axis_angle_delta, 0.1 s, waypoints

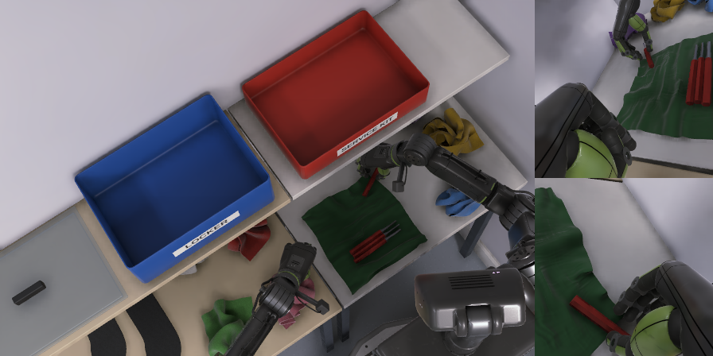R 521 -182 26, -3 5 -100, 83 56 0, 18, tips 15 30 124, 21 63 125, 4 63 125, -13 64 122, -28 66 109. L 405 101 92, 14 -21 -97, -56 79 -26, 0, tips 21 -44 80, 17 -48 124, 7 -44 75, -10 -40 66, -22 -38 60. Base. Camera -57 321 1932, 36 -13 -92, -55 -83 -10

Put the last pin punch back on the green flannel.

right position: -0.1 -0.2 -0.9; rotation: -0.12 -0.21 0.97 1.1; gripper: 1.7; thumb: 0.0 0.0 -0.1; index: 0.0 0.0 0.0; middle: 0.0 0.1 -0.1; ring: 0.0 0.0 0.0; little: 0.0 0.0 0.0
left position: 0.0 -0.1 0.0; rotation: -0.49 0.24 -0.84 0.6; thumb: 0.1 0.0 0.0; index: 0.0 0.0 0.0; middle: -0.1 0.1 0.1; ring: 0.0 0.0 0.0; little: 0.0 0.0 0.0
base: 0.0 0.0 0.0
